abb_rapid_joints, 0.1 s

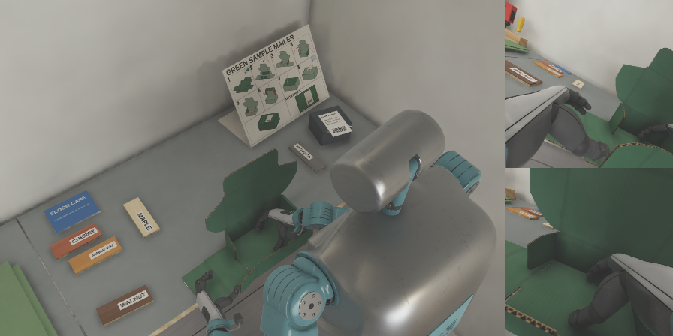R joints 7 13 -45 106 -7 -56 62, 395 -2 840, 7 41 -91, 100 -5 6, 72, tips 15 4 124, 21 90 126, 4 91 125. L joints -27 31 -11 101 -10 18 106, 343 207 867, 42 -86 -29, -90 -42 -7, 72, tips 15 -4 124, 21 -91 125, 4 -90 125. Torso joints 387. Base. Camera -261 593 2181, 51 -41 -75, -62 -79 1
T_ROB_R: MoveAbsJ [7.4,13.4,-44.9,106.0,-7.5,-56.4,62.1], vmax, fine, tool0;
T_ROB_R: g_MoveTo 71.8;
T_ROB_R: Set_thumb [15.1,3.5,124.5];
T_ROB_R: Set_index [21.4,90.2,125.6];
T_ROB_R: Set_middle [4.1,90.6,125.1];
T_ROB_L: MoveAbsJ [-26.8,31.3,-11.0,100.6,-9.9,17.7,105.5], vmax, fine, tool0;
T_ROB_L: g_MoveTo 71.8;
T_ROB_L: Set_thumb [15.3,-3.6,124.1];
T_ROB_L: Set_index [21.1,-90.6,125.2];
T_ROB_L: Set_middle [4.2,-90.2,124.8];
Set_torso [387.4];
Set_base [0.0,0.0,0.0];

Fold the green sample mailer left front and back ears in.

T_ROB_R: MoveAbsJ [6.8,13.0,-45.0,103.8,-8.8,-54.6,62.8], vmax, fine, tool0;
T_ROB_R: g_MoveTo 75.3;
T_ROB_R: Set_thumb [13.1,2.6,124.5];
T_ROB_R: Set_index [21.4,89.5,125.5];
T_ROB_R: Set_middle [2.6,96.3,126.0];
T_ROB_L: MoveAbsJ [-32.0,22.2,-4.3,98.8,-7.2,24.0,99.8], vmax, fine, tool0;
T_ROB_L: g_MoveTo 72.5;
T_ROB_L: Set_thumb [15.6,-4.1,124.2];
T_ROB_L: Set_index [21.1,-90.2,125.0];
T_ROB_L: Set_middle [4.1,-90.0,124.8];
Set_base [0.1,0.0,0.0];
